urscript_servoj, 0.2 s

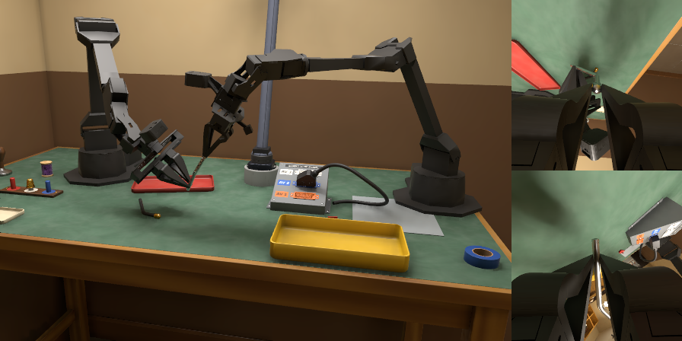R joints 39 7 129 81 38 -76, 294 -119 77, -1 78 -63, -76 40 50, 7. L joints 56 31 61 19 63 -35, 340 -56 167, -1 -51 -86, 100 5 -4, 11. Camera 1218 225 384, -94 -19 -27, -20 98 2
servoj([0.6874, 0.1152, 2.2469, 1.4129, 0.6581, -1.3295]) # right
rq_move(229) # right
servoj([0.9822, 0.5475, 1.0603, 0.3325, 1.0997, -0.6122]) # left
rq_move(211) # left

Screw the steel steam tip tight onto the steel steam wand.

rq_move(255) # right
servoj([0.9829, 0.5475, 1.0602, 0.3336, 1.1034, -1.0576]) # left
rq_move(220) # left
